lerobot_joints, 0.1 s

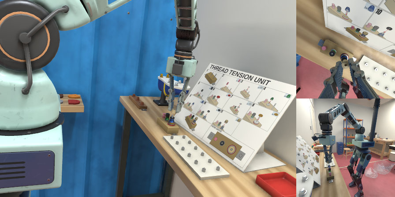R joints -14 52 35 78 -32 59 -170, 518 343 106, 1 1 -100, 70 -71 0, 19. Torso joints 423. Base. Camera 84 -463 372, 36 90 -27, 93 -33 12
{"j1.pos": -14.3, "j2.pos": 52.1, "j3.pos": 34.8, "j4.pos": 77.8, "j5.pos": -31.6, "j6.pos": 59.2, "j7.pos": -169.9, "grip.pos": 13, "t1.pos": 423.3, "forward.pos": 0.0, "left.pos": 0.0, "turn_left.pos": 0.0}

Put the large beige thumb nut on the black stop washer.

{"j1.pos": -13.8, "j2.pos": 52.8, "j3.pos": 36.0, "j4.pos": 77.8, "j5.pos": -32.9, "j6.pos": 59.3, "j7.pos": -169.8, "grip.pos": 0, "t1.pos": 423.4, "forward.pos": -0.1, "left.pos": 0.0, "turn_left.pos": 0.0}
